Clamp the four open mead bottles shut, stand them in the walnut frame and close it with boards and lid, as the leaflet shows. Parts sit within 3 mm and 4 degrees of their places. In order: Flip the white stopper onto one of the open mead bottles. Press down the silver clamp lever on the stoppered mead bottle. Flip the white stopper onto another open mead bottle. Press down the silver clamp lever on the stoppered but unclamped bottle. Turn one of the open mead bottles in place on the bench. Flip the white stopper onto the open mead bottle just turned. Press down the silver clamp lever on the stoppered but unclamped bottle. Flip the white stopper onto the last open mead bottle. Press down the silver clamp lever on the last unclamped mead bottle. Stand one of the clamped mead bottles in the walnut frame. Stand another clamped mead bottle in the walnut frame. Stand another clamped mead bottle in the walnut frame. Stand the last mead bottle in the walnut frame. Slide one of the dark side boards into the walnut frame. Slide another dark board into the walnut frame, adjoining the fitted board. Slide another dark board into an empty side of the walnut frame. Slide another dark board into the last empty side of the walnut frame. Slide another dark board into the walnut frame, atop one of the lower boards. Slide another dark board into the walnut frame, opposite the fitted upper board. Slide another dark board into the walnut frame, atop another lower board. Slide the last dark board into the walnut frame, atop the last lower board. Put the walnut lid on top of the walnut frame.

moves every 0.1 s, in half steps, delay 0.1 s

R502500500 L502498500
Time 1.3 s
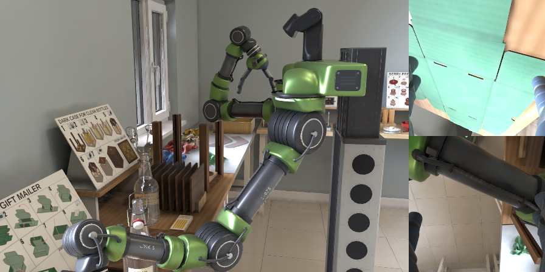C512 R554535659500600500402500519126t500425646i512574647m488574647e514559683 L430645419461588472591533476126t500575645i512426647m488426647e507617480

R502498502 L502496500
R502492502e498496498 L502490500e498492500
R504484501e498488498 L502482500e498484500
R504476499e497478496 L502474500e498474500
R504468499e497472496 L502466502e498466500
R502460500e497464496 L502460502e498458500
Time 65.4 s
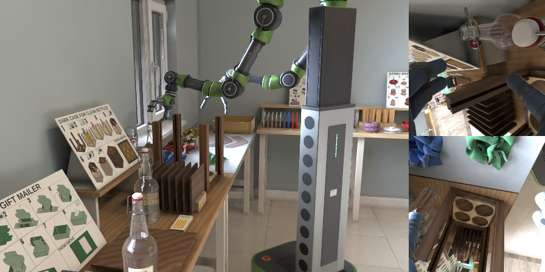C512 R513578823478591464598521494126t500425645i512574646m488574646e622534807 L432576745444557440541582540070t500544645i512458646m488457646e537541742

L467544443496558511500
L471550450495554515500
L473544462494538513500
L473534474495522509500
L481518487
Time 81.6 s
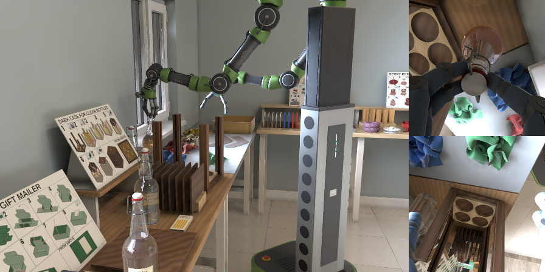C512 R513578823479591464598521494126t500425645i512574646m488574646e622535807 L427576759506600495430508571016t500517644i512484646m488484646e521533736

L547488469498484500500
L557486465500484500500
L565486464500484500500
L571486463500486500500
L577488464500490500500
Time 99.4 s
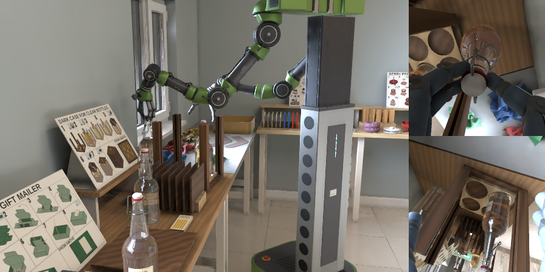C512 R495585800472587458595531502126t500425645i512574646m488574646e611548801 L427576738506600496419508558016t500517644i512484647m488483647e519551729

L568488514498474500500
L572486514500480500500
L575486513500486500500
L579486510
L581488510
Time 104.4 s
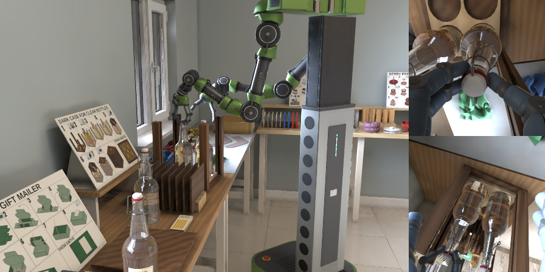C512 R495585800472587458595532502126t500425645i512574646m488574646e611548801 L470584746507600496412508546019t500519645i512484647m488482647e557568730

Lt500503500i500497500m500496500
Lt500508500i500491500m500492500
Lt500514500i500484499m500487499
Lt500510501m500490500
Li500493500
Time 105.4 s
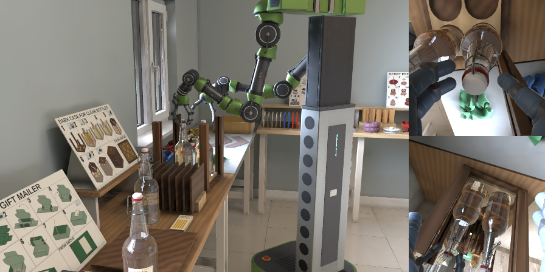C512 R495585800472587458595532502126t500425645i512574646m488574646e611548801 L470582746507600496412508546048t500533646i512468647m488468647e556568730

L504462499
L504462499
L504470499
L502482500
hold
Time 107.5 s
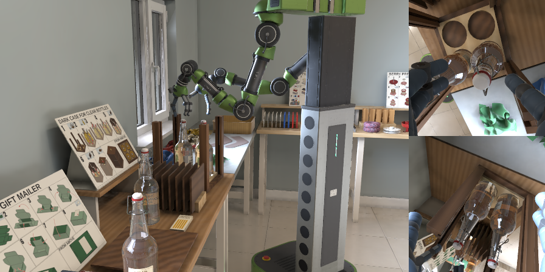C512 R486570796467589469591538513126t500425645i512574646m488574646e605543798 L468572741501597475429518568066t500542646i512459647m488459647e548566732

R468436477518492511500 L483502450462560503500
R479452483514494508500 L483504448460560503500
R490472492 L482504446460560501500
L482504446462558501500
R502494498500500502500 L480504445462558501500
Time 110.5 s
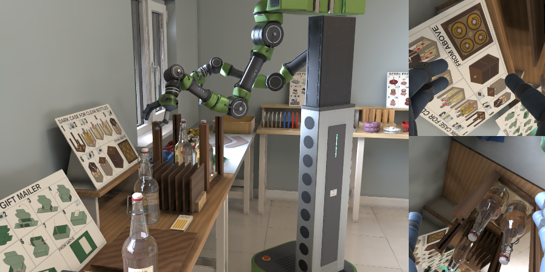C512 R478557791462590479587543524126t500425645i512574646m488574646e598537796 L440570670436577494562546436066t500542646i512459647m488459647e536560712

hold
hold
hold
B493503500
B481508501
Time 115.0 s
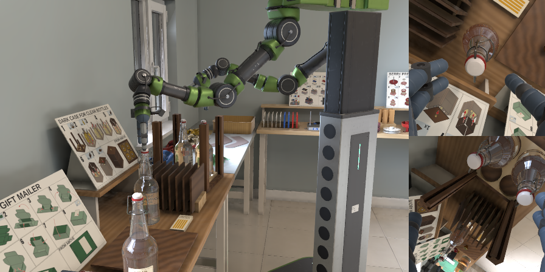C512 R485557739462590478587543525126t500425645i512574646m488574646e605537746 L441579608498600507521508402066t500542646i512459647m488459647e518539652

L509522503500492500500t500495500i500505500m500505500
L509530503502492500500t500495500i500505500m500505500
L507534503t500495500i500505500m500505500
L506534501t500495500i500505500m500505500
L504530501t500495500i500505500m500505500
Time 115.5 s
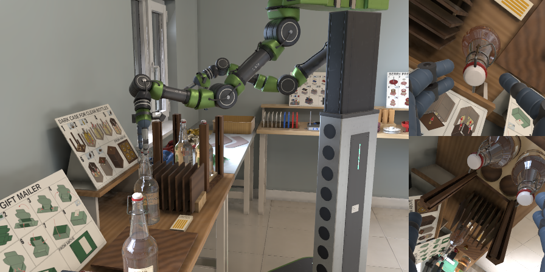C512 R485557739462590478587543525126t500425645i512574646m488574646e605537746 L442585608498600508524508403050t500534646i512467647m488467647e519540652

L504520499t500495500i500505500m500505500
Lt500495500i500505500m500506500
Lt500495500i500505500m500506500
Lt500495500i500505500m500506500
L504496499t500495500i500505500m500506500
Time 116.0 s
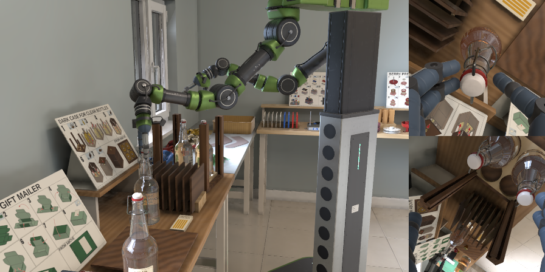C512 R485557739462590478587543525126t500425645i512574646m488574646e605537746 L442588608498600508524508403036t500527646i512473647m488474647e519540652

Lt500495500i500505500m500506500
Lt500495500i500505500m500506500
Lt500495500i500505500m500506500
Lt500495500i500505500m500501500
Lt500495500i500505500m500500499
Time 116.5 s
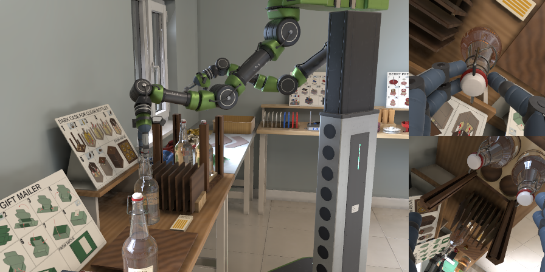C512 R485557740462590478587543525126t500425645i512574646m488574646e605537746 L442588609498600508524508403022t500519646i512481647m488480647e519540652

Lt500494498i500504499m500507498
Lt500484492i500512495m500516494
Lt500478489i500518493m500521492
Li500517493
hold
L504494499t500480491
L504490499
L504484499
L504478499t500479490i500518493m500520492
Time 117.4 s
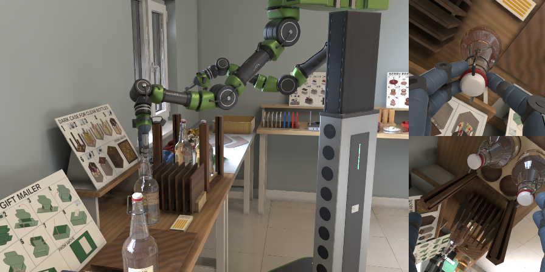C512 R485557739462590478587543525126t500425645i512574646m488574646e605537746 L442588608499600508525508403017t500517645i512482646m488482647e519540652

L504468499t500476488i500520492m500523491
L504454499498498502500t500473486i500522490m500525489
L504440499t500472484i500523489m500525488
L506426499
L504430499t500472485
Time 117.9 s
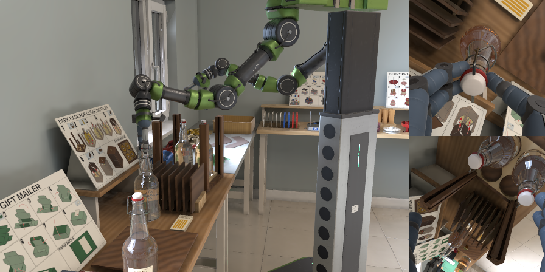C512 R485557739462590478587543525126t500425645i512574646m488574646e605537746 L442583608498600508525508404016t500516644i512483646m488483647e519540652

L504448499
hold
hold
hold
hold
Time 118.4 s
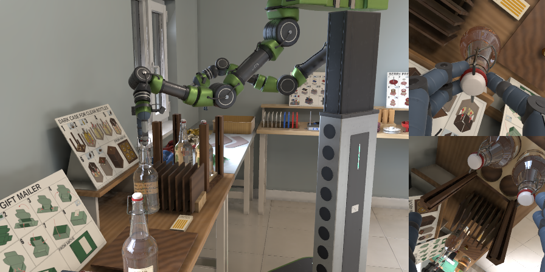C512 R485557739462590478587543525126t500425645i512574646m488574646e605537746 L441577608498600508525508404016t500516644i512483646m488483647e518539652

hold
hold
R512498520500502500500 L506484499
R520498543502504498500 L506480499
R530498576501508494500 L506472499
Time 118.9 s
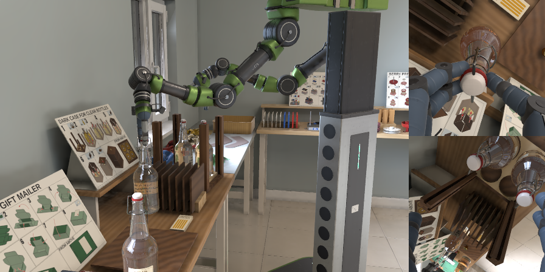C512 R485557741462590479587542525126t500425645i512574646m488574646e605537746 L441576608498600508525508404016t500516644i512483646m488483647e518539652

R536498601501512492500 L506464501
R544500622503514491500 L506456501
R549500636502516489500 L506452501
R552498643502516489500 L504452499
R552498645502516489500 L504454499
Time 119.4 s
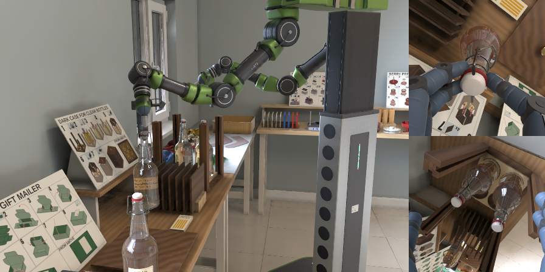C512 R494557769467593484592536515126t500425645i512574646m488574646e609538757 L441570608498600508525508404016t500516644i512483646m488483647e517537651

R554498643504516489500 L506456499
R554498641504516489500 L506458499
R554498643504518489500 L506464499
R554498643505518491500 L506472499
R554498645505518491500
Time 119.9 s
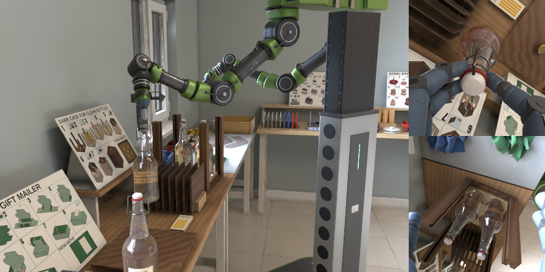C512 R504558801473596490596528504126t500425645i512574646m488574646e611535770 L441564608498600508525508404016t500516644i512483646m488483647e515536651

R554500643505518491500
R554498643505518491500
R556498640505518491500
R554496633505516491500
R550496621505516493500
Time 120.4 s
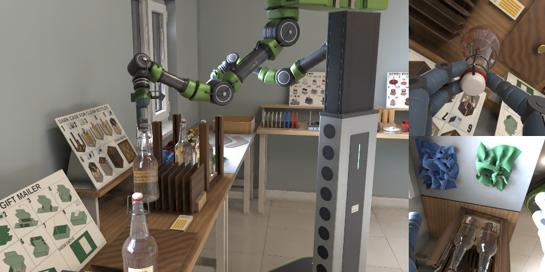C512 R514558830478597495597521493126t500425645i512574646m488574646e613529781 L441564608498600508525508404016t500516644i512483646m488483647e515536651

R542498596505512493500
R533498571503510495500
R522496541
hold
hold
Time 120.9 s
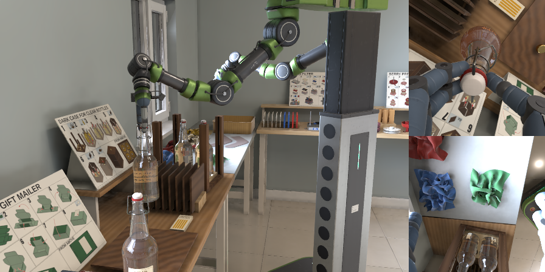C512 R521558847482598499597518486126t500425645i512574646m488574646e614521790 L441564608498600508525508404016t500516644i512483646m488483647e515535651

hold
hold
hold
L506484501
R508498501 L509484503
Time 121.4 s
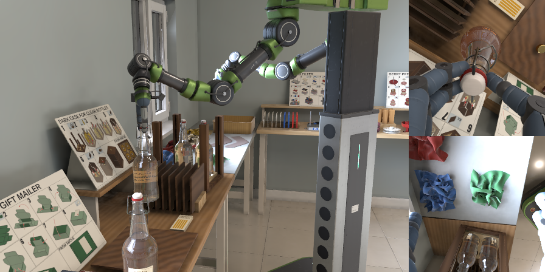C512 R521558847482598499597518486126t500425645i512574646m488574646e614521790 L441564608498600508525508404016t500516644i512483646m488483647e515536651

L508484501t500473486i500524488m500525488
hold
hold
B499501500
B495504501
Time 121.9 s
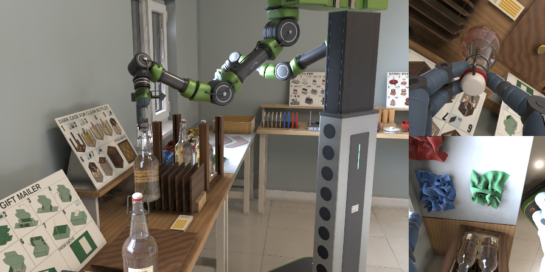C512 R521558848482598499597518486126t500425645i512574646m488574646e614522790 L442564608498600508525508404016t500516644i512483646m488483647e515536650

B487511503
B478519505
B469526506
B461532508
B455536510
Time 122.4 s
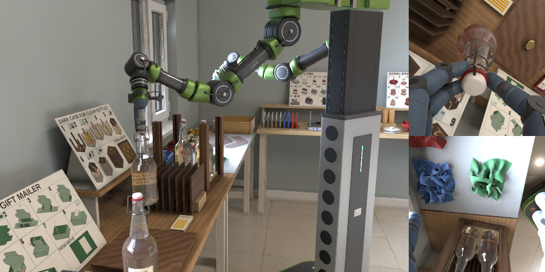C512 R517559833482598498598518487126t500425645i512574646m488574646e611522778 L441564592498600508527508404016t500517645i512483646m488484647e514535637

B451539511
B449541510
B450542510
B452540510
R505500503 B455537510
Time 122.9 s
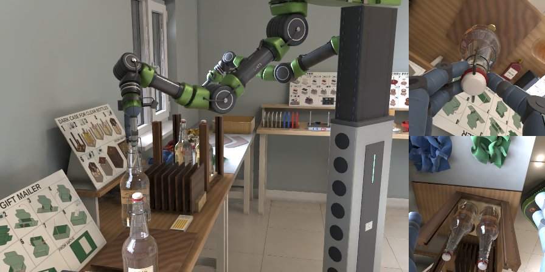C512 R507558789482598498598518491126t500425645i512574646m488574646e603521737 L442564545497600507531508405016t500517645i512484646m488484647e513536592

B460533509
B467527507
B475520505
B484513503
hold
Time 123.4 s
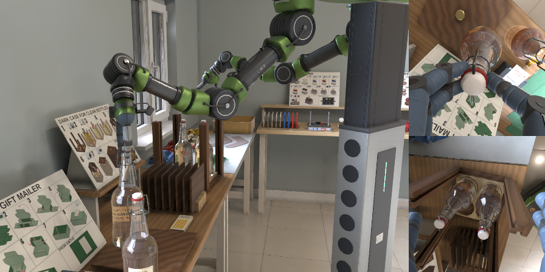C512 R502558765482598498598518494126t500425645i512574646m488574646e600521718 L443564520497600507533508406016t500517645i512483646m488484647e513536571

hold
hold
hold
hold
hold
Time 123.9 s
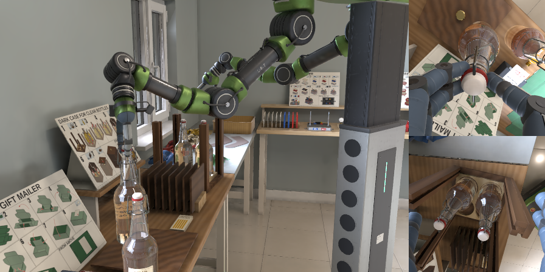C512 R502559766482598497598518494126t500425645i512574646m488574646e599521716 L443563522497600507533508406016t500517645i512483646m488484647e512536569

hold
hold
hold
hold
R506498501 L509486506500502500500
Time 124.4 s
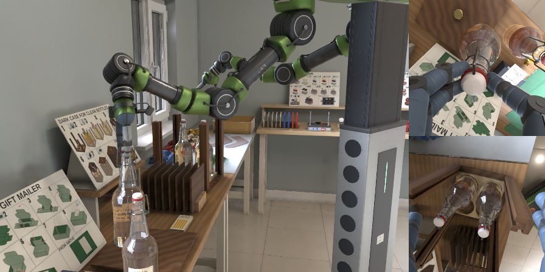C512 R502558765482598497598518494126t500425645i512574646m488574646e599521715 L443564520497600507533508406016t500517645i512483646m488484647e513536568

L514488508500504502500
R505496495 L519490515500508502500
L525492528500514502500
L534494545500520500500
L543496557500524500500
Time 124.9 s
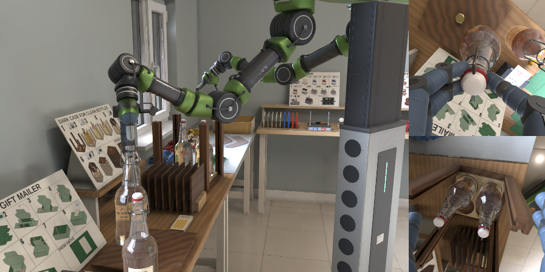C512 R502558764482598498598518494126t500425645i512574646m488574646e599522715 L445565523497600507527508404016t500517645i512483646m488484647e515539570

L551496572502530500500
L557498581502534500500
L565500590502538500500
L568502596502540500500
L570502599502542500500
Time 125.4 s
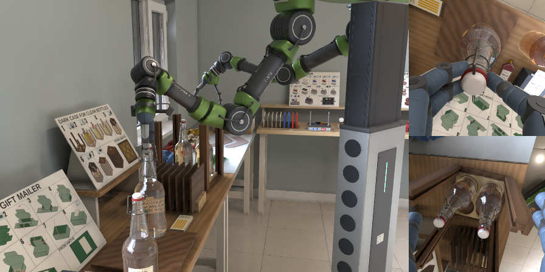C512 R502558765482598497598518494126t500425645i512574646m488574646e599522715 L458567543499600507500507400016t500517645i512483646m488484647e529554582

L571500601500542500500
L571500603500542500500
L571500603502542500500
L571500601502542500500
L571498601502540500500
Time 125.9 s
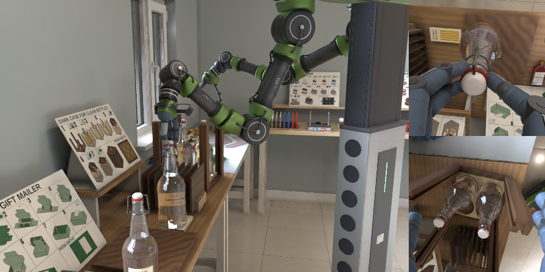C512 R502558765482598497598518494126t500425645i512574646m488574646e599522715 L471570563502600507471507405016t500517645i512483646m488484647e542563591

L571498601502540500500
L571498601502540498500
L569498603502540498500
L569496603502540500500
L569496603502538500500
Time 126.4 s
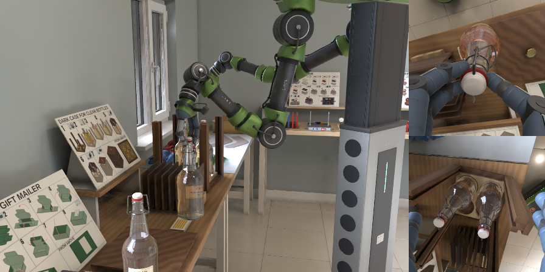C512 R502558765482598497598518494126t500425645i512574646m488574646e599522715 L487572589504600506441507420016t500517645i512483646m488484647e563569600

L569496603502538500500
L565496604502540500500
L564496606502540500500
L562496607502540500500
L562496609502538498500
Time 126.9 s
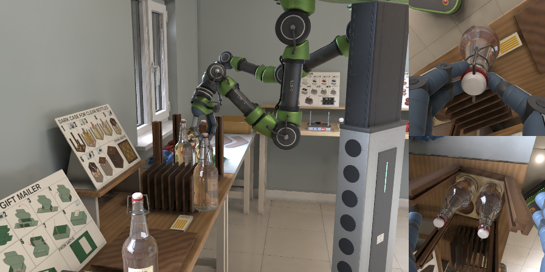C512 R502558765482598497598518494126t500425645i512574646m488574646e599521715 L501573612505600504419507441016t500517645i512483646m488484646e577570600

L560496609502538498500
L556496610502538500500
L555498612502538500500
L551498613502538500500
L549498615502538498500
